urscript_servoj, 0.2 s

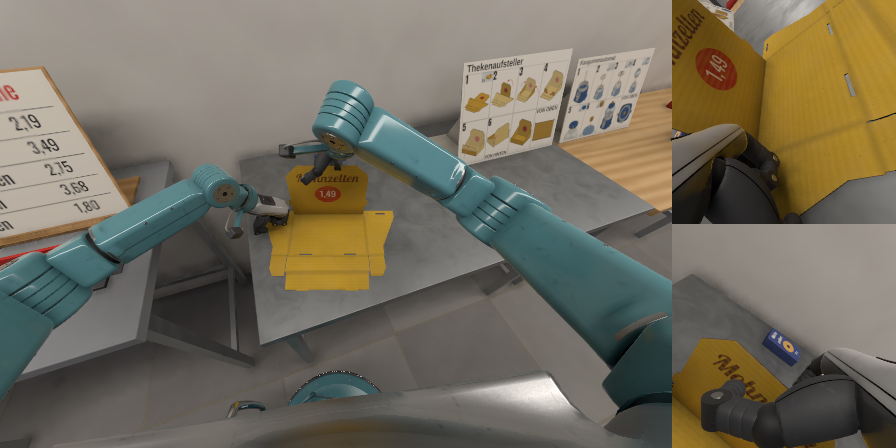R joints 73 14 -58 100 28 -106 66, 556 -51 150, -1 0 -100, 99 -12 -1, 22, tips 70 22 91, 16 74 107, 6 43 72. L joints 66 33 -68 88 64 -61 -17, 546 115 -7, 4 17 -99, -43 89 13, 7, tips 15 -19 106, 20 -42 64, 6 -40 64. Torso joints 254. Base. Camera 161 -9 500, 60 -7 -80, -12 -99 0
servoj([1.2736, 0.2405, -1.0142, 1.7461, 0.4944, -1.8424, 1.1500]) # right
rq_move(197) # right
set_thumb([0.070, 0.022, 0.091]) # right
set_index([0.016, 0.074, 0.107]) # right
set_middle([0.006, 0.043, 0.072]) # right
servoj([1.1478, 0.5674, -1.1918, 1.5410, 1.1188, -1.0608, -0.3023]) # left
rq_move(238) # left
set_thumb([0.015, -0.019, 0.106]) # left
set_index([0.020, -0.042, 0.064]) # left
set_middle([0.006, -0.040, 0.064]) # left
set_torso([0.254])
set_base([0.000, 0.000, 0.0000])

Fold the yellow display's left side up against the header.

servoj([1.2602, 0.2408, -1.0176, 1.7275, 0.5052, -1.8281, 1.1445]) # right
set_thumb([0.070, 0.022, 0.090]) # right
set_middle([0.006, 0.044, 0.074]) # right
servoj([1.1353, 0.5634, -1.1858, 1.5334, 1.1295, -1.0322, -0.3213]) # left
rq_move(239) # left
set_thumb([0.016, -0.020, 0.107]) # left
set_index([0.020, -0.041, 0.064]) # left
set_torso([0.253])
set_base([0.000, 0.000, -0.0003])
